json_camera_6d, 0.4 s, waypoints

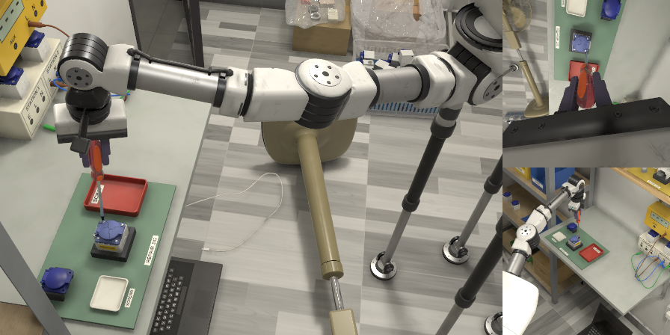R -274 -16 1028, -13 62 77, -96 11 -25, 22. Base. Camera 1066, 0 -61 -79
{"arm": {"position": [-0.274, -0.016, 1.028], "rotation": [0.244, 0.776, -0.581, -0.961, 0.112, -0.253], "gripper": 0.022}, "base": [0.000, 0.000, 0.000]}

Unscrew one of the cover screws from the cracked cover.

{"arm": {"position": [-0.274, -0.011, 1.036], "rotation": [0.244, 0.776, -0.581, -0.961, 0.113, -0.253], "gripper": 0.000}, "base": [0.000, 0.000, 0.000]}
